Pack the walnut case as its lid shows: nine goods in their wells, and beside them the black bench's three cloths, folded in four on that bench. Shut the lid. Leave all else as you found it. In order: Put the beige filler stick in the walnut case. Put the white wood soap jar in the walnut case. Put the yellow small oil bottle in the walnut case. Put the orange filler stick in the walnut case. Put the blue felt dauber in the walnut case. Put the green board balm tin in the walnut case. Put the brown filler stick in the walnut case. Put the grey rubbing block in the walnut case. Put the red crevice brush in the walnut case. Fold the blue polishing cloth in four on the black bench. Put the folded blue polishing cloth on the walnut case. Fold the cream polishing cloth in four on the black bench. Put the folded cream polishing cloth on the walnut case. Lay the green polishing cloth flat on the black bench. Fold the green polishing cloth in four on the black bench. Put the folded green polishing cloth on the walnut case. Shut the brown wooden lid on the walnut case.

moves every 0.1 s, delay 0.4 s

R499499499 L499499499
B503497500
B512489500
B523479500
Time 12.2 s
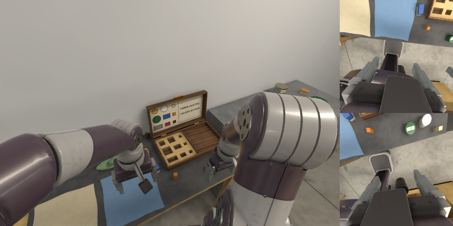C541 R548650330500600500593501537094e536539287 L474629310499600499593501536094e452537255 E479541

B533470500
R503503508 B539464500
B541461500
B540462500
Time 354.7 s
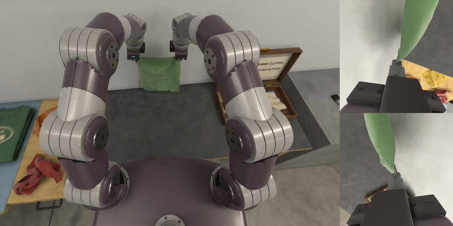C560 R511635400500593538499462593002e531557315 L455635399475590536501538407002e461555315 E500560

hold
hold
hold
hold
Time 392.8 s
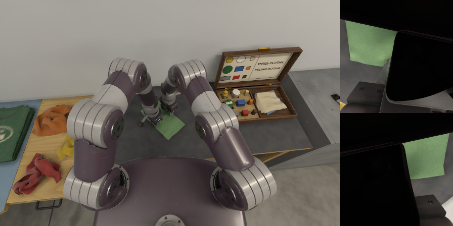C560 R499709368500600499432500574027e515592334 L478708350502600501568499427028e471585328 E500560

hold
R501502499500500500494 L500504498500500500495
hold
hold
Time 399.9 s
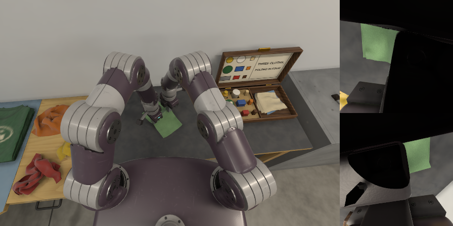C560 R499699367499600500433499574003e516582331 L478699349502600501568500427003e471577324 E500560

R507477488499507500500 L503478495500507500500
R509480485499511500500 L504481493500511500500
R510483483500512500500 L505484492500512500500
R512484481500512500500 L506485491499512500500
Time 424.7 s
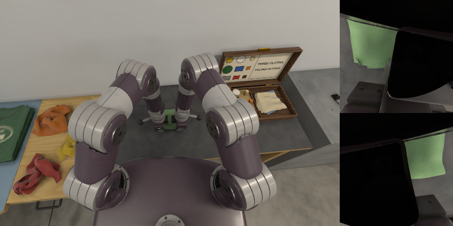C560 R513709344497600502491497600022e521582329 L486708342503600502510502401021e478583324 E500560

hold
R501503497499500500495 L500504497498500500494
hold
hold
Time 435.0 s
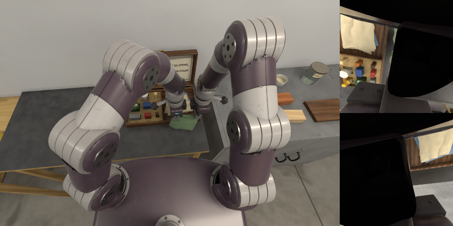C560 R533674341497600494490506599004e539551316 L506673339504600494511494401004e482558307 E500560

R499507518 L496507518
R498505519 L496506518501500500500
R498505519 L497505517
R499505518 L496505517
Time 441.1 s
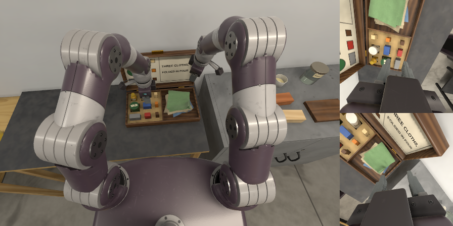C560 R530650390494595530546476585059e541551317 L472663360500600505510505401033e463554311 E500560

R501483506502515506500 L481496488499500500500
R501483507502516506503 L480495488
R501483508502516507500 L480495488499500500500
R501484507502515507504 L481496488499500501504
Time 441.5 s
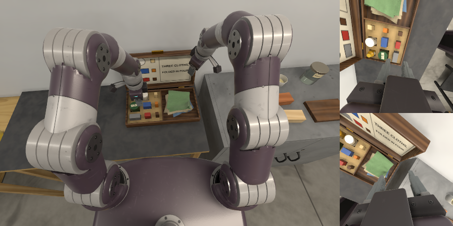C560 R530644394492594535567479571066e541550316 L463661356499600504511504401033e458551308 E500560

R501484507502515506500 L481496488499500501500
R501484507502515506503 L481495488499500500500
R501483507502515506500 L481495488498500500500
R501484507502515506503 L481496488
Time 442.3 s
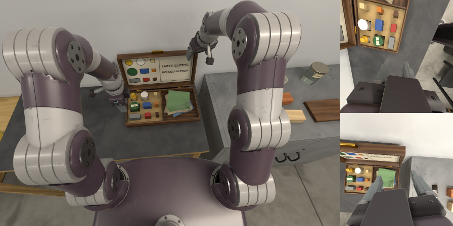C560 R531630401493590543595492531080e542547313 L446658346500600501511501401037e450546301 E500560

R500496500501504501500 L497498497500500500500
R500498499500501501504 L499499498
R500499499500500500500
R501499499500500500497
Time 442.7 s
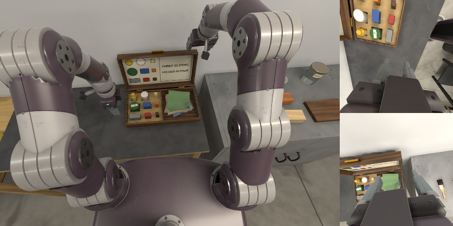C560 R531624404495589546599499513083e542546313 L440657342500600500511500401040e447545299 E500560

hold
hold
hold
hold
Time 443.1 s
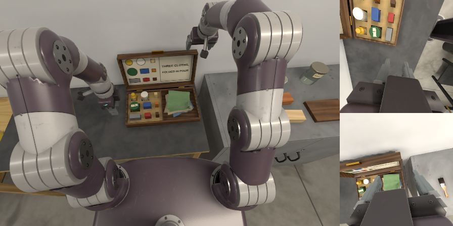C560 R531624404496589546600500510087e542546312 L439657342500600500511500401035e447545298 E500560

B500503500
B498513500
B496528500
B494541500
B493551500
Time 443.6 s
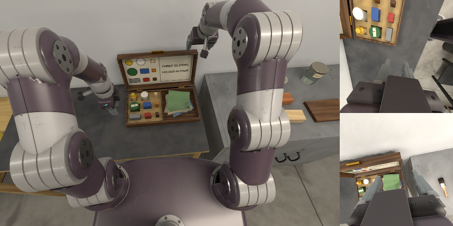C560 R531624404495589546600500510084e541546312 L439657342500600500511500401035e446545298 E500560

B492557501
B491560501
B491556500
B493551500
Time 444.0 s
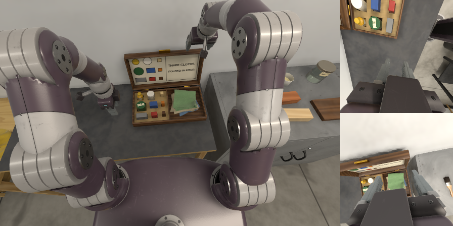C560 R530624404495589546600500510084e540546312 L438657341500600500511500401035e445545298 E500560

B494541500
B496529500
B498515500
hold
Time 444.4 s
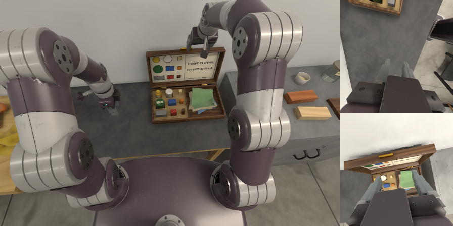C560 R532623404496589546600500510084e543546313 L439657342500600500511500401035e448545299 E500560

hold
hold
hold
hold
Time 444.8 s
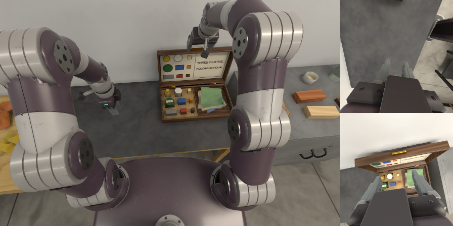C560 R533623404496589546600500510084e544546313 L440657342500600500511500401035e450545299 E500560

hold
hold
hold
R503503506
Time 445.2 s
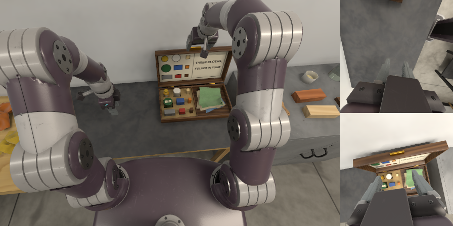C560 R531624404495589546600500510084e542546312 L439657342500600500511500401035e447545298 E500560

R502506514499500500503
R502508519
R503509521499501499494
R504509521
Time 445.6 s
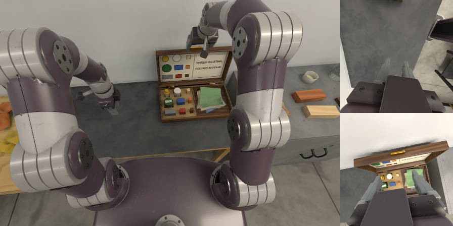C560 R531624404495589546600500510084e542546312 L439657342500600500511500401035e447545298 E500560

R504509521
R503509519500501500500
R502509517499501499500
R501509513
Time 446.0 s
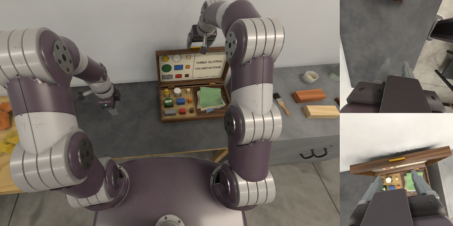C560 R532628413496590544600500509081e542553320 L439657342500600500511500401035e447545298 E500560

R500508509501500500503
R500508506
R501508504501500500494
R501508504
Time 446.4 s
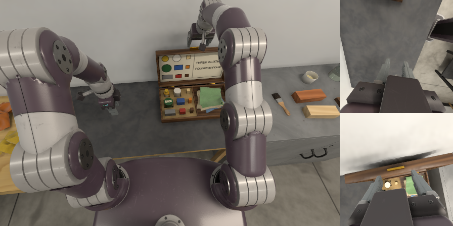C560 R533633422498590542600499508081e541565329 L439657341500600500511500401035e447545298 E500560

R500508503
R500505502
hold
hold
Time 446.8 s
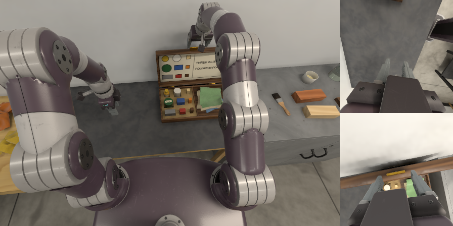C560 R533637425498590543600499508078e541568331 L439657341500600500511500401035e447545298 E500560

hold
R500499498
R500499499500500500503
R499502500
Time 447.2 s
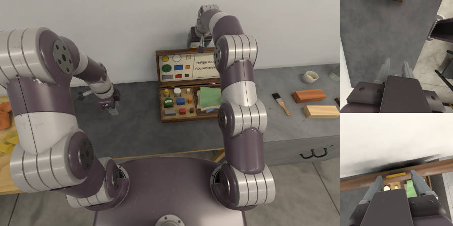C560 R533639426498590543600499508078e541571332 L439657341500600500511500401035e447545298 E500560

R499505501500500500496
R499506501
R499505501
R500504501
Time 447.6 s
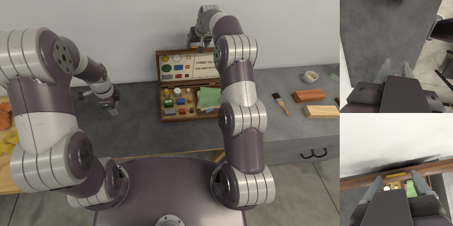C560 R533639426498590543600499508081e541571333 L439657341500600500511500401035e447545298 E500560

R500503501500500500497
R500503500500500500507
R500503500
hold
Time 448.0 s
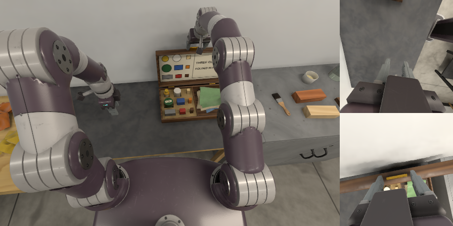C560 R533641427498590543600499508075e541573334 L439657341500600500511500401035e447545298 E500560

hold
R501499499500500500495
hold
R500499498500500500495
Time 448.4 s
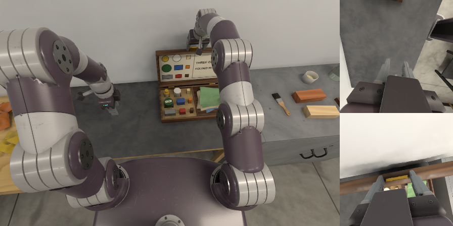C560 R532643428498590543600499508072e541575335 L439657341500600500511500401035e447545298 E500560

R500499498
R500499498500500500495
hold
R500499499500500501495
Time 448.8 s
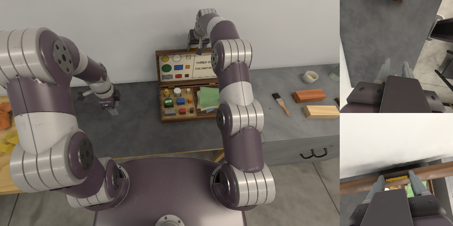C560 R533643428498590543600499508062e541575335 L439657341500600500511500401035e447545298 E500560

hold
hold
hold
R500499498501500500500
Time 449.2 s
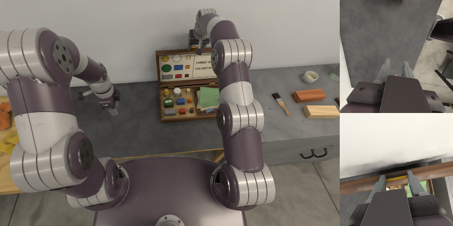C560 R533643428497590543600499508060e541575335 L439657341500600500511500401035e447545298 E500560

hold
hold
hold
R501498491501500500500
R502496483503500501500
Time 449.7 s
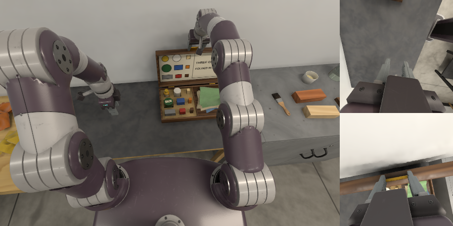C560 R533643428497590543600499508060e541575335 L439657341500600500511500401035e447545298 E500560

R502496477503500501500
R502496475502500500500
R502497475502500500500
R502498476503500500500
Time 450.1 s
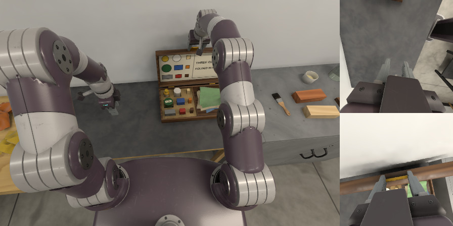C560 R533643427497590544600499508060e541573333 L439657341500600500511500401035e447545298 E500560

R502499477503500500500
R502500477503500499500
R502500477503500499500
R502501477502500500500
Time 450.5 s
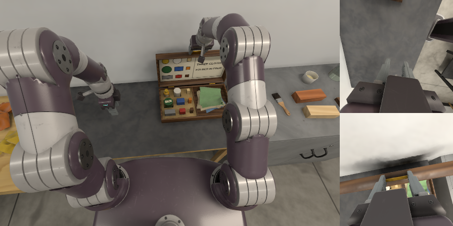C560 R534641416495586550600500509060e542558323 L439657341500600500511500401035e447545298 E500560

R502502477503500500500
R502503478503500500500
R502504478503500500500
R501504478503500500500
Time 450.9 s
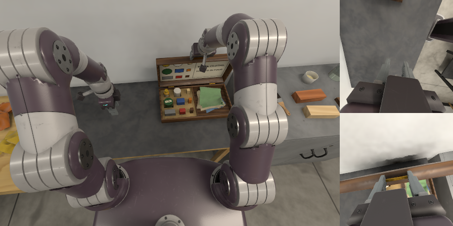C560 R535642407495583556600500509060e543551317 L439657341500600500511500401035e447545298 E500560

R502505478503500500500
R502506479503500500500
R502507479503500500500
R502507479503500500500
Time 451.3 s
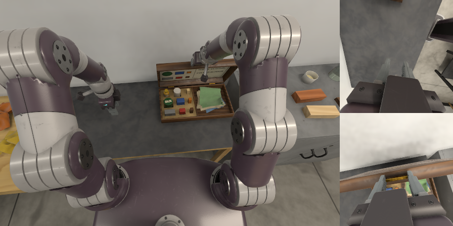C560 R535643398495579560600500509060e543547311 L439657341500600500511500401035e446545298 E500560

R501508480503500500500
R501508481503501500500
R501509483503501500500
R501508486
